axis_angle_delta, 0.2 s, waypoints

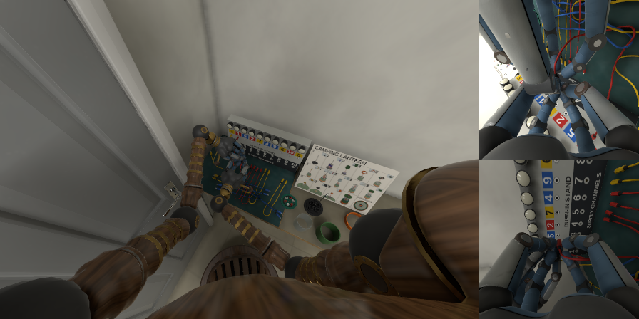R 621 -121 175, 83 -55 -12, 33 64 -70, 23, tips 0 -22 177, 22 0 176, 0 20 177, -20 0 177. L 661 -132 183, -17 -73 -66, -29 68 -67, 0, tips 0 8 179, 15 -4 178, 1 -7 177, -11 0 179. Base. Head -10 54. Camera 108 -13 945, 57 -11 -81, -18 -98 0

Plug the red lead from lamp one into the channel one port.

right position: 0.6 -0.3 -0.2; rotation: 0.29 -0.43 0.85 0.1; gripper: 1.5; thumb: 0.0 0.6 -0.3; index: -0.7 0.0 -0.3; middle: 0.0 -0.7 -0.3; ring: 0.7 0.0 -0.3
left position: -0.1 0.0 0.0; thumb: 0.0 -1.6 -0.9; index: -2.1 0.4 -1.2; middle: -0.1 1.8 -1.2; ring: 2.3 0.0 -1.4
base: 0.0 0.0 0.0
head: 0.0 -0.1
